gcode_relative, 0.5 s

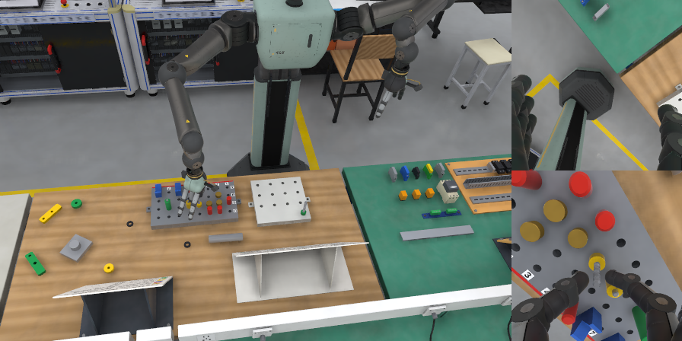R 584 -428 84, -1 0 -100, 85 -52 -1, 16, tips 0 -17 145, 23 98 132, 0 17 146, -23 98 133. L 404 328 354, 0 0 -100, 72 -69 0, 126, tips 0 76 145, 23 -74 147, 0 -74 147, -23 -74 147. Base. Camera 1535 -375 1379, -63 11 -77, 13 99 4

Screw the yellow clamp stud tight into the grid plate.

T1 G91 G1 X1.1 Y0.6 Z0.1 A-0.1 B-0.3 C59.7 S15.2
T1 M100 (index) 0.0 2.1 -1.6
T1 M100 (middle) 0.0 -1.6 0.1
T1 M100 (ring) 0.0 2.1 -2.5
